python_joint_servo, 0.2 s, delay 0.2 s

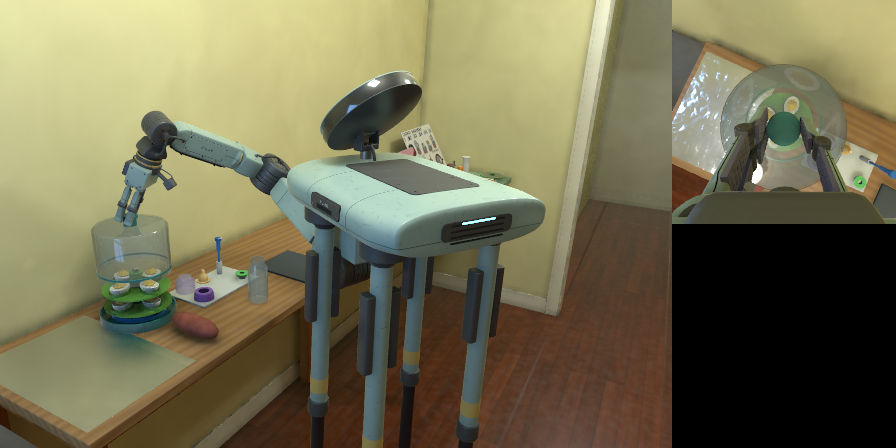R joints -11 118 -66 84 -81 99 -133, 512 489 294, 24 33 -91, 82 -58 0, 40. Torso joints 615. Base. Camera -940 686 755, 83 -46 -33, -48 -88 3
arm.servo_j([-0.196, 2.068, -1.148, 1.471, -1.406, 1.723, -2.313])
arm.gripper.move(0.040)
torso.move(0.615)
base.move(0.000, 0.000, 0.000)

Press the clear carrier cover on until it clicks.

arm.servo_j([-0.155, 2.000, -1.188, 1.598, -1.443, 1.655, -2.255])
arm.gripper.move(0.030)
